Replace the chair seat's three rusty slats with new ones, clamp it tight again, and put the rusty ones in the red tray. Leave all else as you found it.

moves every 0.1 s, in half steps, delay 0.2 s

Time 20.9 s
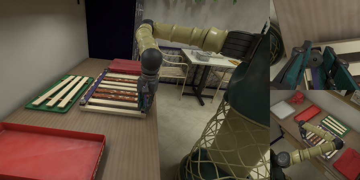C529 R517596388500600501408499540023e521523507

R502500499502398499500e498506501
R502500499500400500500
R502500499500398500500
R502500499500398500500
R502500499502398499500
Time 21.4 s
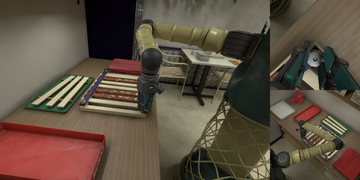C529 R517596388500600500419500441023e521524507

R502500499502398499500
R502500499501398497500
R502500499499398498500
R502500499500398500500e501506504
R502500499500400500500
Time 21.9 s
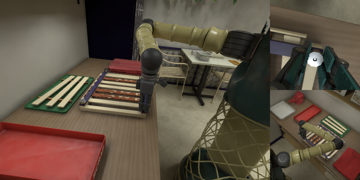C529 R517596388500600500492500400023e521523507

R502500499502400499500
R502500499502398499500
R502500499500416500513
R502500499500454500500
hold
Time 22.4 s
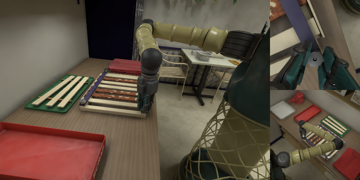C529 R517596388500600501581500441023e521523507

hold
hold
hold
hold
R500498500500542500500
R500498500500584500500
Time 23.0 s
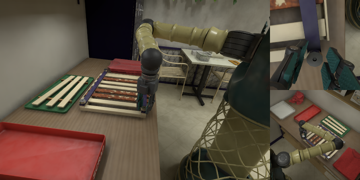C529 R518596388500600500588500452037e521523507

R502498499498600501500
R502498499498602501500e501506502
R500498500500602500500
R500500500500602500500
R502500499500602500500
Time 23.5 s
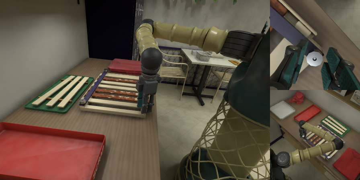C529 R517596388500600500519500402037e521523508

R502498499500600500500
R502498499501600502500
R502498499501602502500e498508501
R502500499500602500500
R500500500498602501500
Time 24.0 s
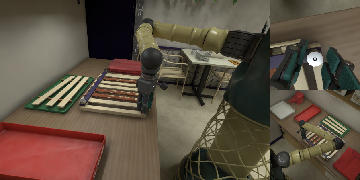C529 R517596388500600501439500421037e521523507

R500498500498602501500
R502498499500602500500
R502500499500600500500
R502500499500600500500
R500500500500602500500
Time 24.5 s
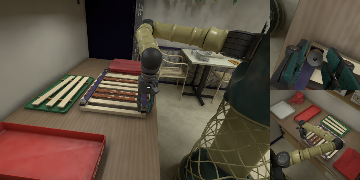C529 R517596388500600500401500514037e521523507

R500500500501602502500
R502500499501600502500e499506503
R502498499498600501500
R502498499498602501500
R500498500500602500500
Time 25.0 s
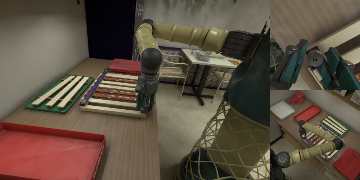C529 R517596388500600500446500584037e521523507

R502500499500600500500
R502500499501602502500
R502498499501602502500
R500498500500600500484e500504500
R500500500500574500500
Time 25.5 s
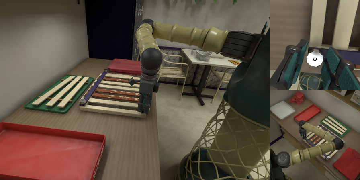C529 R517596388500600500537500593037e521523507

hold
R502500499500480500500
R502500499500432500500
R502500499500406500500
R502500499500400500500
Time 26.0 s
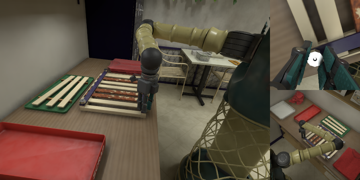C529 R517596388500600500561500579024e521524507

R502500499500398500500e500504500
R502500499502398499500
R502500499502398499500
R502500499500398500500
R502500499500398500500
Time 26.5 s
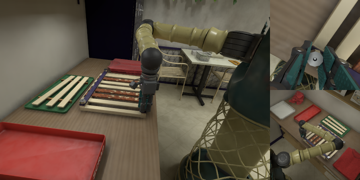C529 R517596388500600501472499596024e521524507

R500500500501398497500
R500500500501398497500e500504500
R500500500500400500500
R502500499500400500500
R502500499500398500500
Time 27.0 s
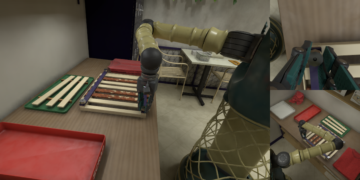C529 R517596388500600500403500524024e521523507

R500500500500398500500
R500500500500398500500
R500500500502398499500e498508501
R500500500502398499500
R500500500500398500500
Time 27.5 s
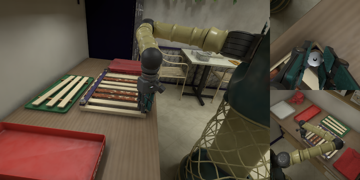C529 R517596388499600500424500435024e521524507

R500500500500398500500
R500500500502398499500
R502500499502398499500
R502500499502398499500
R502500499500398500500
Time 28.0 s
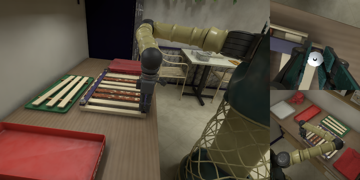C529 R517596388500600500509500400023e521523507

R500500500500398500500
R500500500500398500500e500508500
R500502500500410500515
R502502499500448500513
R502500499500494500500
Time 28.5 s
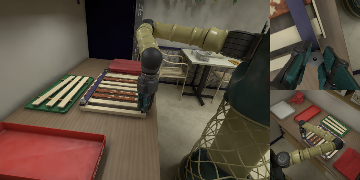C529 R517596388500600500581500441023e521523508

R502498499500548500500
R500498500500586500500
R500500500500600500500
R502500499500602500500
R502500499500602500500
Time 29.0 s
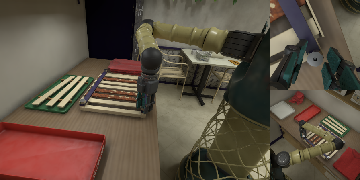C529 R517596388500600500560500420037e521523508

R502498499501600502500
R500498500501600502500e499504503
R502498499500602500500
R502500499500602500500
R502500499498602501500
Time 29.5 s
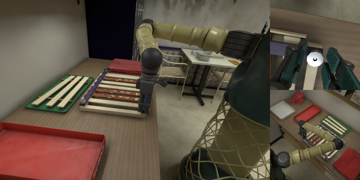C529 R517596388500600500470500405037e521523507

R500500500498600501500
R500498500500600500500
R500498500500602500500e500502500
R501500497501602502500
R502500499501602502500
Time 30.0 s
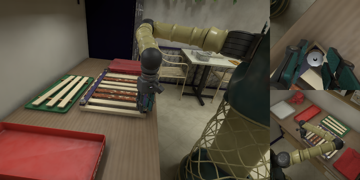C529 R517596388500600500405500468037e521523508

R502498499498602501500
R502498499498602501500e502506506
R500500500500600500500
R500500500500602500500
R502498499500602500500
